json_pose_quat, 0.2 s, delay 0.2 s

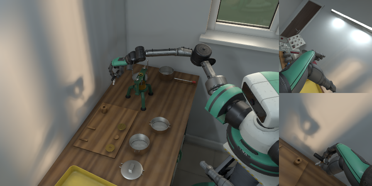R 388 -727 264, 12 -22 -97, 65 -72 24, 14, tips 16 32 124, 24 60 125, 6 62 125, -10 42 56, -22 42 51. L 568 103 540, 29 -96 -4, -95 -28 -15, 96, tips 15 12 123, 21 -106 124, 4 -106 125, -13 -107 122, -28 -104 102. Base. Camera 833 303 1068, -39 -66 -64, -86 51 0
{"right": {"position": [0.388, -0.727, 0.264], "rotation": [0.122, 0.927, 0.355, 0.016], "gripper": 0.014, "thumb": [0.016, 0.032, 0.124], "index": [0.024, 0.060, 0.125], "middle": [0.006, 0.062, 0.125], "ring": [-0.010, 0.042, 0.056], "little": [-0.022, 0.042, 0.051]}, "left": {"position": [0.568, 0.103, 0.540], "rotation": [0.371, 0.544, -0.473, 0.585], "gripper": 0.096, "thumb": [0.015, 0.012, 0.123], "index": [0.021, -0.106, 0.124], "middle": [0.004, -0.106, 0.125], "ring": [-0.013, -0.107, 0.122], "little": [-0.028, -0.104, 0.102]}, "base": [0.000, 0.000, 0.000]}

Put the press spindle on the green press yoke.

{"right": {"position": [0.272, -0.724, 0.313], "rotation": [0.036, 0.937, 0.347, -0.006], "gripper": 0.000, "thumb": [0.016, 0.044, 0.120], "index": [0.023, 0.056, 0.124], "middle": [0.006, 0.055, 0.123], "little": [-0.021, 0.041, 0.051]}, "left": {"position": [0.569, 0.103, 0.539]}}
